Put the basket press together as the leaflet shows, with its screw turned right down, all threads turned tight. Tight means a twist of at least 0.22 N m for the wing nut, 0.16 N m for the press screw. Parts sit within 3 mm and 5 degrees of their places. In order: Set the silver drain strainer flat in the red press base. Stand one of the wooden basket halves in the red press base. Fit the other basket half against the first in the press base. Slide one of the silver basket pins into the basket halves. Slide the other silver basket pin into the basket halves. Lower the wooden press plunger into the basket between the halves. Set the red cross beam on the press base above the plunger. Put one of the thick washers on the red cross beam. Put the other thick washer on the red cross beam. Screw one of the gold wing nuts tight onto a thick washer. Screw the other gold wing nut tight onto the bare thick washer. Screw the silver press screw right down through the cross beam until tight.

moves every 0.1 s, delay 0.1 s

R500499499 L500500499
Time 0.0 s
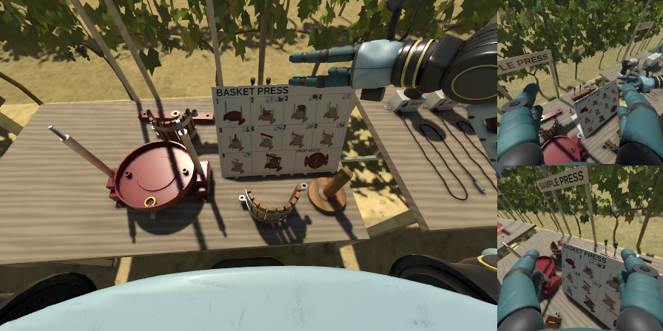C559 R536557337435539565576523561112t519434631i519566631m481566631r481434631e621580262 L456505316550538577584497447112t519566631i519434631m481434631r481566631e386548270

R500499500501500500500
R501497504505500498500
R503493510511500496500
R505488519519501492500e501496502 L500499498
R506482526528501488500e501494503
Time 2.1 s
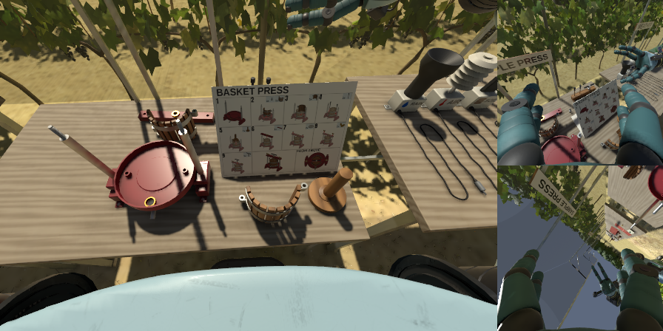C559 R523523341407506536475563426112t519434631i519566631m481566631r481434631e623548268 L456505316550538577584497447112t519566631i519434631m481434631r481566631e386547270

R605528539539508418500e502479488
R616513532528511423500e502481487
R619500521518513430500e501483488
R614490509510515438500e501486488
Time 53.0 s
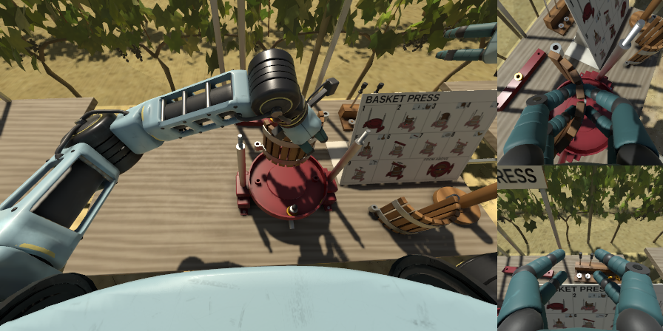C559 R613556353496547588600500505040t519472631i519528631m481528631r481472631e629563237 L538593317549583528548501412003t519509630i519490631m481490631r481513630e439572299

L496521450499512500500e494516494
L497523471499512501500e494516494
L497518488
L498510496
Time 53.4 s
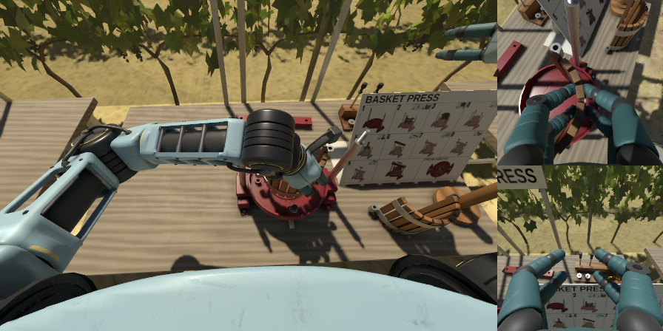C559 R613556354496547588600500505040t519472631i519528631m481528631r481472631e629563237 L537601299552583522539501408003t519509630i519490631m481490631r481513630e437578297

hold
L499500498500501500500
hold
L499498498
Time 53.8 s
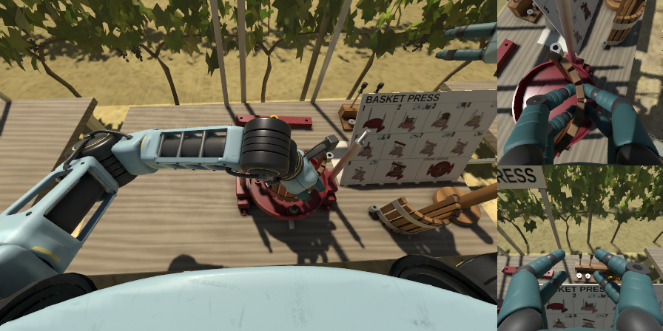C559 R613556353496548588600500505040t519472631i519528631m481528631r481472631e629563237 L537603298552583520536500407003t519509630i519490631m481490631r481513630e436579296

L499499499501500500500
L500500498503500502500
L501503498504500503500
L501504498
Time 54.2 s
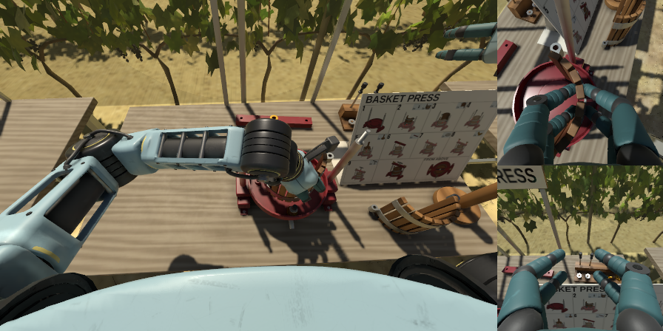C559 R613556354496548588600500505040t519472631i519528631m481528631r481472631e629563237 L537604298552583520535501406003t519509630i519490631m481490631r481513630e436579296

L500506499
L499507499501500501500
L498509499
hold
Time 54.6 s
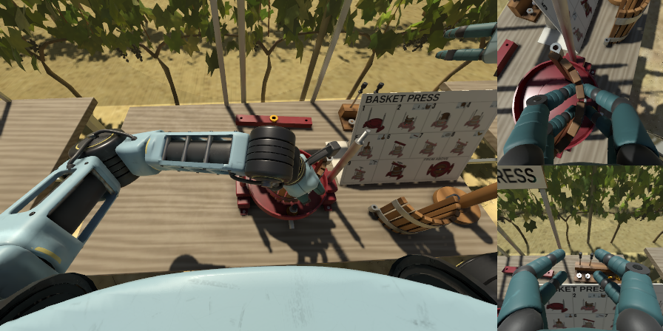C559 R613556354496548588600500505040t519472631i519528631m481528631r481472631e629563237 L538606298550584523535504407003t519509630i519490631m481490631r481513630e437579296

L499503499
hold
hold
hold
L498498498
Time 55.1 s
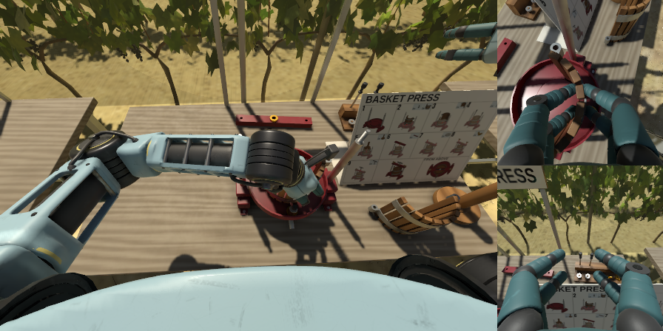C559 R613556354496548588600500505040t519472631i519528631m481528631r481472631e629563237 L538608298550584523535504407003t519509630i519490631m481490631r481513630e437580296

L498499498
Lt500477487i500535474r500466479
L499501499
L499501499
L499501499
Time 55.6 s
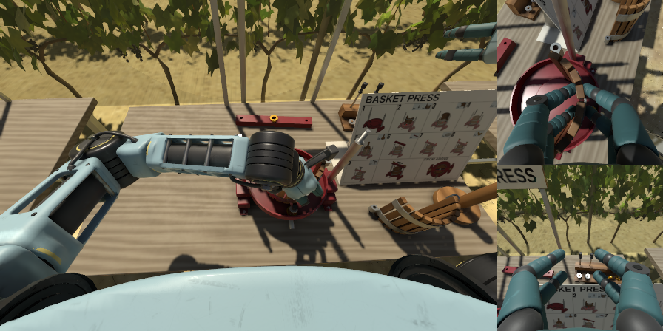C559 R613556354496547588600500505040t519472631i519528631m481528631r481472631e629563237 L538608298550584523535504406003t519509630i519490631m481490631r481513630e437580296

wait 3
L499500499t500488494i500520489m500520489r500481491
Lt500501500i500501500m500499500r500499500
Lt500502500i500498500m500498500r500502500
Lt500504500i500496500m500496500r500504500
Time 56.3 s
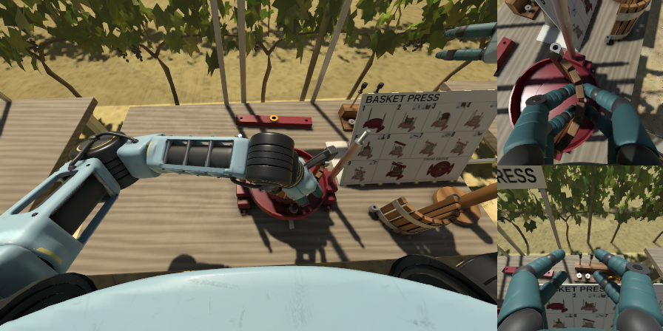C559 R613556354496547588600500505040t519472631i519528631m481528631r481472631e629563237 L538609298550584523535504407005t519510630i519488631m481489631r481513631e437580296

Lt500508500i500493500m500492500r500507500
Lt500508500i500493499m500492499r500508500
L499499499500500499500i500496500m500495500r500503501
Lt500502500
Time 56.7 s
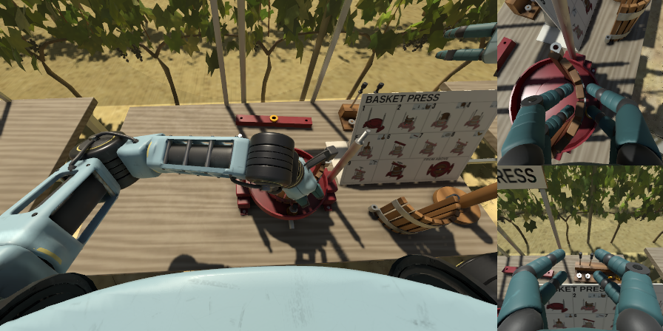C559 R614556354496547588600500505040t519472631i519528631m481528631r481472631e629563237 L538609298549584523535505407019t519518631i519482631m481482631r481520631e437580296

Lr500498500
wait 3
L499500499
hold
hold
L499488499
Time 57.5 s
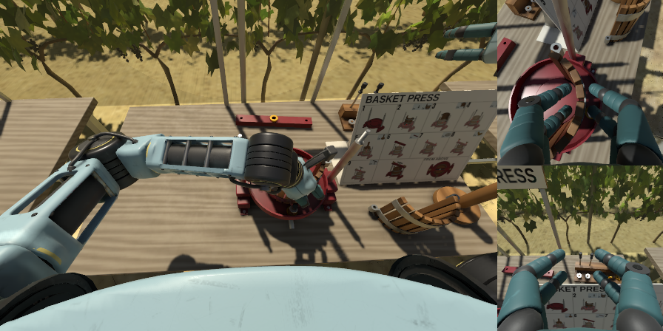C559 R613556354496547588600500505040t519472631i519528631m481528631r481472631e629563237 L538609298550584523535504407023t519520631i519481631m481480631r481520631e436580296

L500474498t500504501i500495500m500496500r500504500
L500458498500500501500
L500450498r500504500
L499451499
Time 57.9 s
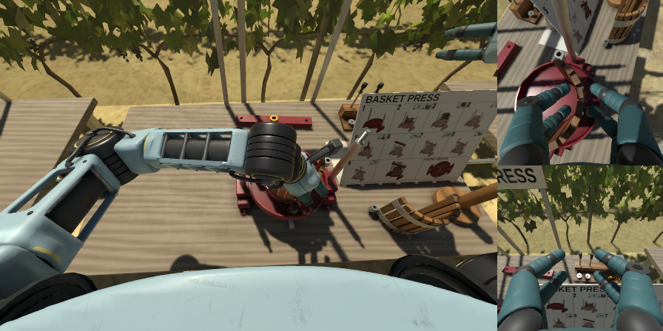C559 R614556354496547588600500505040t519472631i519528631m481528631r481472631e629563237 L538604298550584523535504406027t519522631i519479631m481479631r481521631e438577297

L499459499
L499475499
L499488499
hold
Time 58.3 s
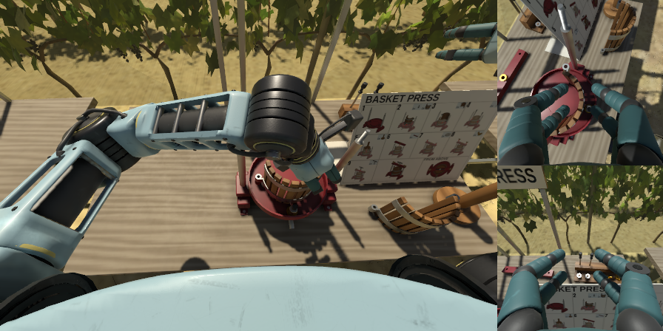C559 R613556354496547588600500505040t519472631i519528631m481528631r481472631e629563237 L538587298549584523535504407031t519524632i519476631m481476631r481524631e441569300

hold
hold
R499498499 L499498499
R499494499e500494500 L499494499e502498499
R499487499e500487500 L499488499e502491499
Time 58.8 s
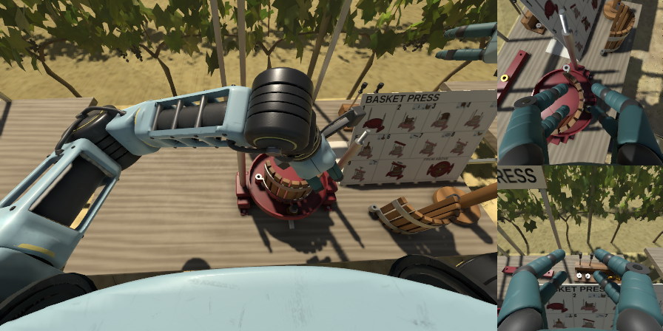C559 R613556354496548588600500505040t519472631i519528631m481528631r481472631e629563237 L538586298549584523535504407031t519524632i519476631m481476631r481524631e441569300

R499480498e500480500 L499481498e501483499
R499474498e500475500 L499475498e501476500
R499468498e500471502 L499469498e502471501
R499468499e500471503 L499468499e502471501
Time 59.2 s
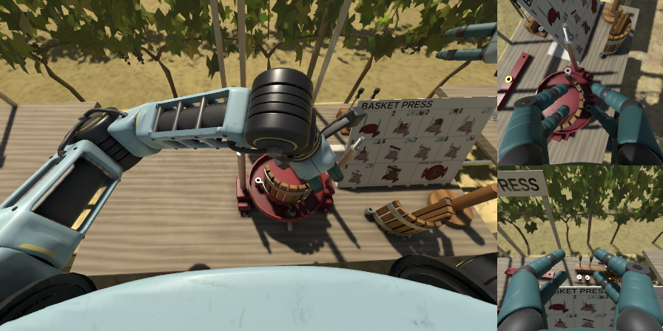C559 R614556353496547588600500505040t519472631i519528631m481528631r481472631e629564237 L538586298549584523535504407031t519524632i519476631m481476631r481524631e442571300

R498470499e500473502 L499470499e501473500
R498471499e500473501 L499471499e501473500
R498471499e500472501 L499472499e501473500
R499472499e500472500 L499472499e501473500
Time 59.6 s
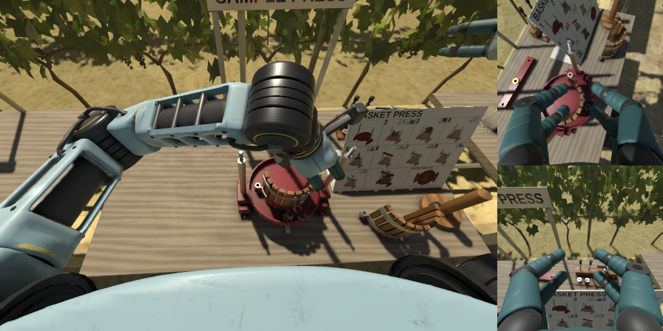C559 R613554354496548588600500505040t519472631i519528631m481528631r481472631e629562238 L538585298549584523535504407031t519524632i519476631m481476631r481524631e442569300

R499472499e500472500 L499473499e500473500
R499473499e500472500 L499473499e500473500
R499473498e500473500 L499474499e500473500
R499472498e500473500 L499473499e501473500
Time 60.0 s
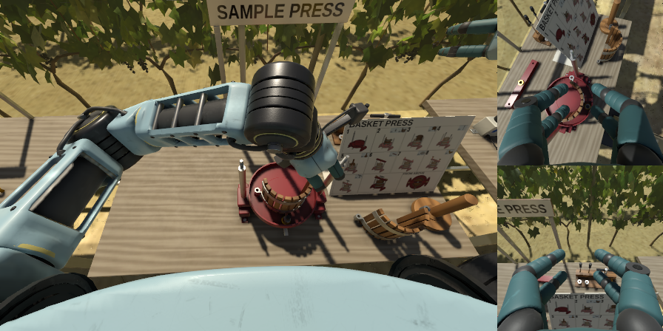C559 R613554354496548588600500505040t519472631i519528631m481528631r481472631e629562238 L538585298549584523535504407031t519524632i519476631m481476631r481524631e442569300

R499472498e500473501 L499473499e501473500
R499472499e500473501 L499473498e501474500
R499474499e500474501 L499474498e500474500
R498474499e500473500 L499474499e500474500
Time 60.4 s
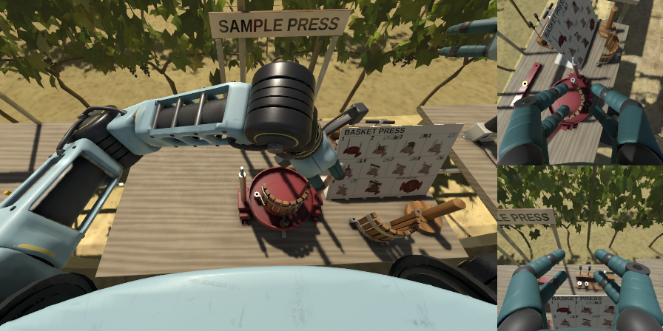C559 R614554353496548588600500505040t519472631i519528631m481528631r481472631e629562238 L538585298549584523535504407031t519524632i519476631m481476631r481524631e442569300

R498476499e500474499 L499476499e500475500
R498480498e500477498 L499480499e499478499
R499487498e500484498 L498487498
Re500492498
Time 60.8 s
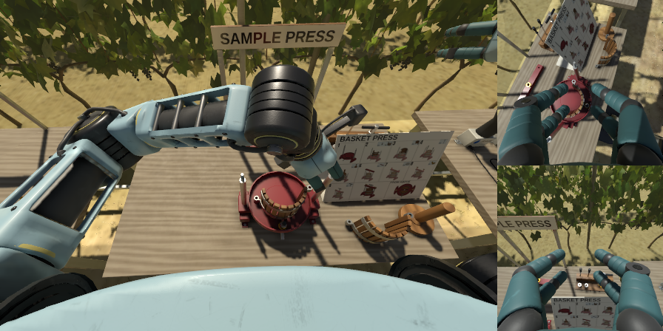C559 R613556354496547588600500505040t519472631i519528631m481528631r481472631e629563237 L538586298549584523535504407031t519524632i519476631m481476631r481524631e442570300

hold
R499498499 L499499499
hold
hold
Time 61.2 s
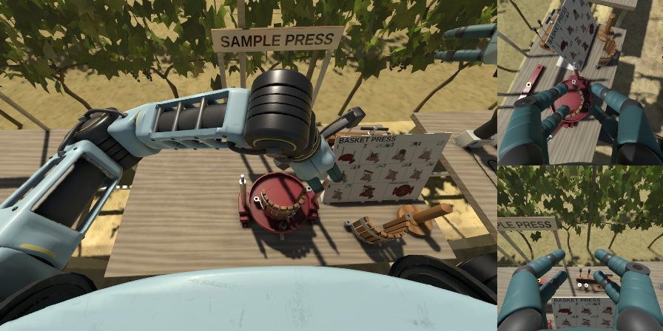C559 R614556353496547588600500505040t519472631i519528631m481528631r481472631e629562237 L538587298549584523535504407031t519524632i519476631m481476631r481524631e441570300

hold
B500498498
B501493492
B503486481
B505477470
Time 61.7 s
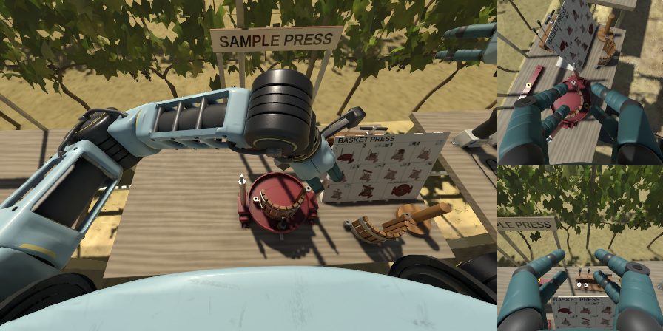C559 R614556353496547588600500505040t519472631i519528631m481528631r481472631e630562237 L538586298550584523535504407031t519524632i519476631m481476631r481524631e443570300

B506469460
B506462451
B506456443
B507451437
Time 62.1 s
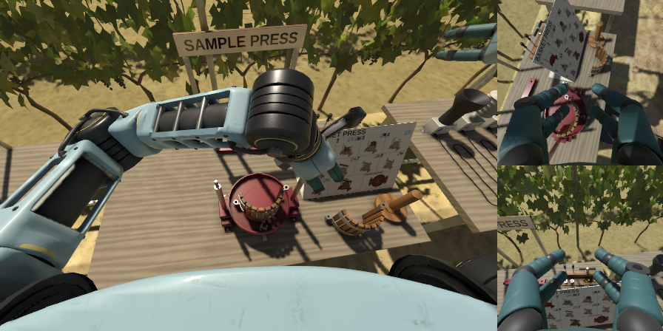C559 R614556353496548588600500505040t519472631i519528631m481528631r481472631e630562237 L538587298550584522535504406031t519524632i519476631m481476631r481524631e443570299

L500499497 B508447431
B508444427
B508441424
B508441424
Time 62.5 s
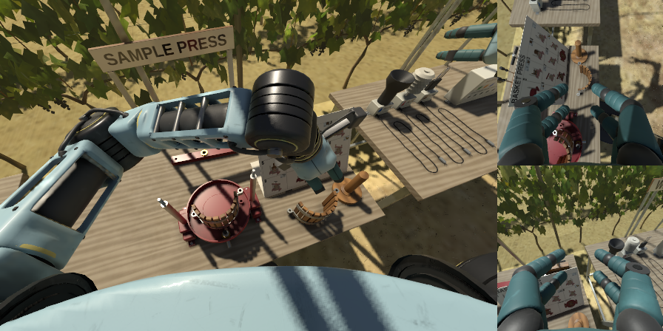C559 R614556353496547588600500505040t519472631i519528631m481528631r481472631e633563234 L538586297549584523535504407031t519524632i519476631m481476631r481524631e448570302

B508442425
B508444427
B508446431
B507451436
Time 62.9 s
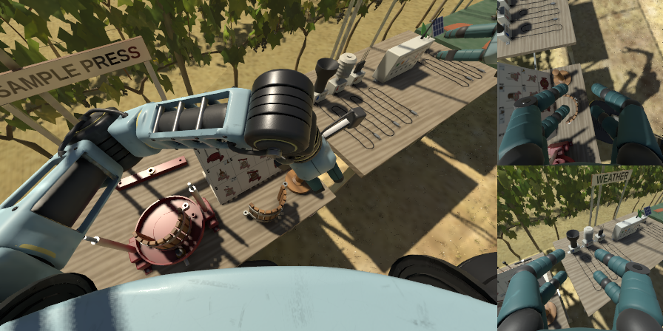C559 R613556353496548588600500505040t519472631i519528631m481528631r481472631e628563236 L538587297549584522535504407031t519524632i519476631m481476631r481524631e441570299

B506456444
B506463451
B505470460
B504477470
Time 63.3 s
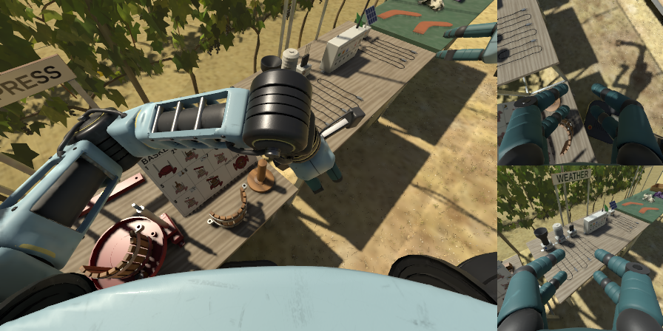C559 R613556353495548588600500505040t519472631i519528631m481528631r481472631e630562235 L537587297549584523535504407031t519524632i519476631m481476631r481524631e443570301

B503485481
hold
hold
hold
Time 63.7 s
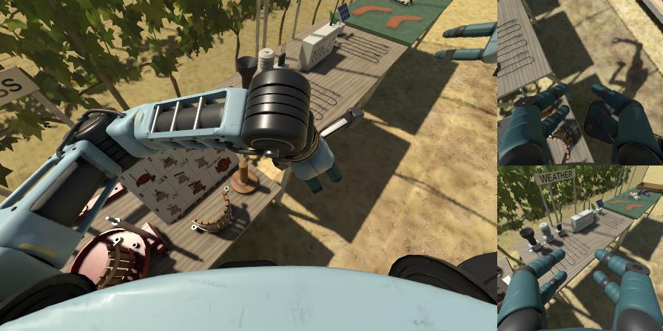C559 R613556353495547588600500505040t519472631i519528631m481528631r481472631e628562237 L537587298549584523535505407031t519524632i519476631m481476631r481524631e440570300

hold
hold
hold
L491506505499496501500
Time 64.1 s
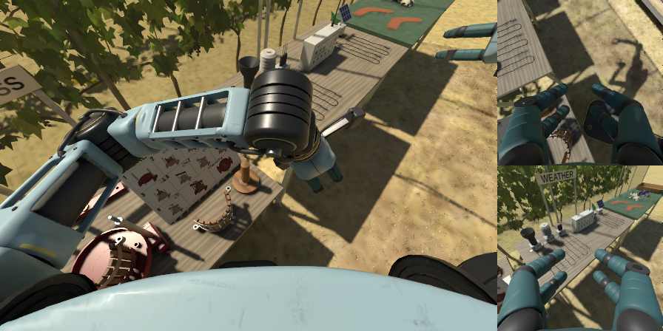C559 R614556353496547588600500505040t519472631i519528631m481528631r481472631e630562237 L538586298549584523535504407031t519524632i519476631m481476631r481524631e442570300

L476514511498492502500
L459526517498487502500
L449535518498486502500
L444544515498486502500
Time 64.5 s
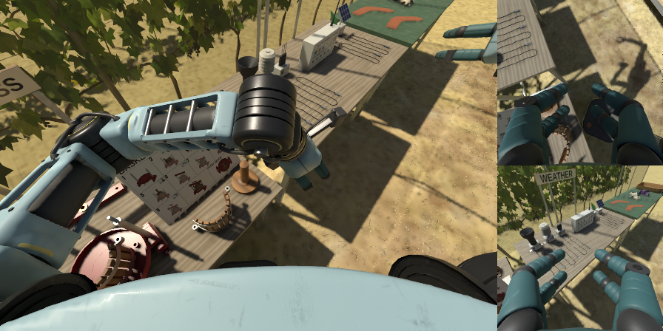C559 R613556353496547588600500505040t519472631i519528631m481528631r481472631e629562237 L531591301546585525542503409032t519524632i519476631m481476631r481524631e435572299

L443550509498489502500
L444554502498492501500
L445556496
L446557490499499500500
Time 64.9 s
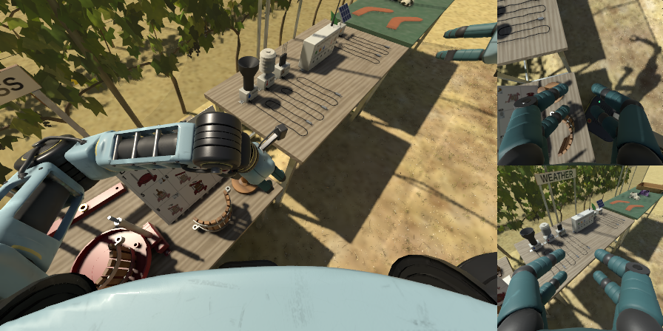C559 R614556353496547588600500505040t519472631i519528631m481528631r481472631e629562237 L512608305541586529555502416032t519524632i519476631m481476631r481524631e416579290

L446558486500501499500
L448558481500503498500
L450558479501505497500
L453558476501507497500
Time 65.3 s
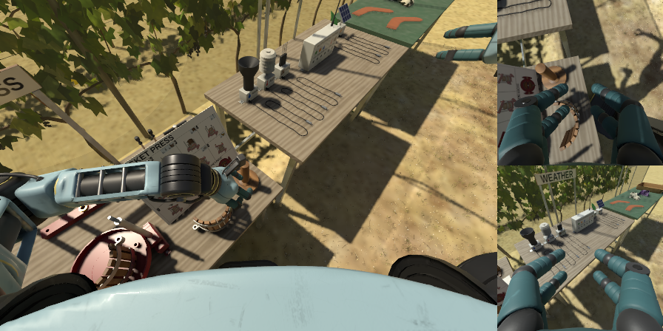C559 R614556353495547588600500505040t519472631i519528631m481528631r481472631e629562237 L494628302543586529555501416032t519524632i519476631m481476631r481524631e395583272

R499499499 L455556476502507497500
L462547479501506498500
L471536484501505498500
L483521490
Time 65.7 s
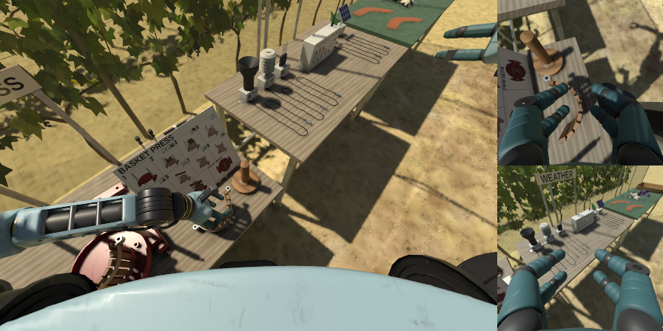C559 R614556354496547588600500505040t519472631i519528631m481528631r481472631e629562237 L481645295547584527549500413032t519524632i519476631m481476631r481524631e384580255

hold
hold
hold
hold
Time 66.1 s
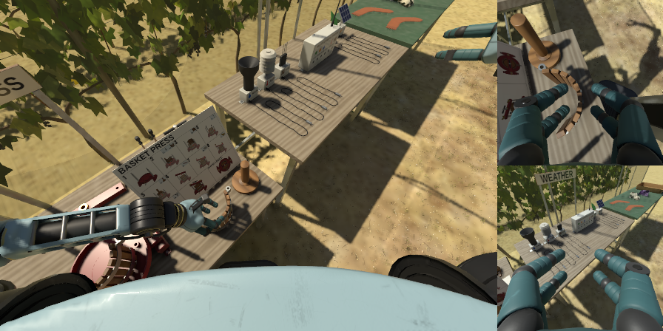C559 R614556354496548588600500505040t519472631i519528631m481528631r481472631e629562237 L475653292550583525546500411032t519524632i519476631m481476631r481524631e382578251

L499511499
L497522499
L497530499
L497531499
